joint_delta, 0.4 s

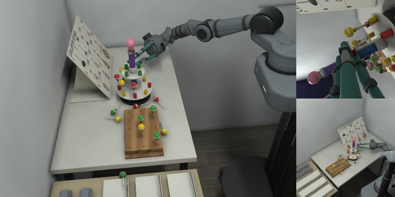R joints 69 -31 105 15 54 108 -80, 682 -205 147, 60 80 -3, 18 -18 -97, 24. Torso joints 779. Base. Camera 522 1007 906, 6 -77 -63, -100 -4 -4

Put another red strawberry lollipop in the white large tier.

R471536499533496505463492 T501 B500500500
